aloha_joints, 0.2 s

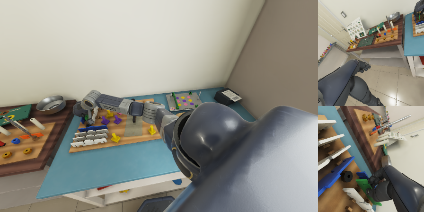R joints 22 64 -64 51 49 -43 -36, 742 -166 58, 41 -29 -86, 64 76 5, 0, tips 15 40 124, 24 55 125, 6 55 126, -10 41 61, -21 40 55. L joints 93 76 -44 115 86 -101 14, 354 394 283, 0 0 -100, -100 0 0, 96, tips 15 12 123, 21 -106 124, 4 -106 125, -13 -107 122, -28 -104 102. Torso joints 487. Base. Head -52 44. Camera 84 -64 602, 44 -57 -70, -79 -62 0
[1.625, 1.334, -0.768, 2.013, 1.493, -1.771, 0.236, 1.00, 0.015, 0.012, 0.123, 0.021, -0.106, 0.124, 0.004, -0.106, 0.125, -0.013, -0.107, 0.122, -0.028, -0.104, 0.102, 0.389, 1.123, -1.116, 0.886, 0.864, -0.756, -0.623, 0.00, 0.015, 0.040, 0.124, 0.024, 0.055, 0.125, 0.006, 0.055, 0.126, -0.010, 0.041, 0.061, -0.021, 0.040, 0.055, 0.487, 0.000, 0.000, 0.000, -0.906, 0.769]

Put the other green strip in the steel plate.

[1.626, 1.335, -0.767, 2.014, 1.494, -1.771, 0.237, 1.00, 0.015, 0.012, 0.123, 0.021, -0.106, 0.124, 0.004, -0.106, 0.125, -0.013, -0.107, 0.122, -0.028, -0.104, 0.102, 0.423, 1.166, -1.093, 0.965, 0.869, -0.848, -0.603, 0.00, 0.017, 0.057, 0.118, 0.022, 0.047, 0.122, 0.005, 0.046, 0.121, -0.010, 0.040, 0.059, -0.021, 0.040, 0.054, 0.487, 0.000, 0.000, 0.000, -0.905, 0.769]
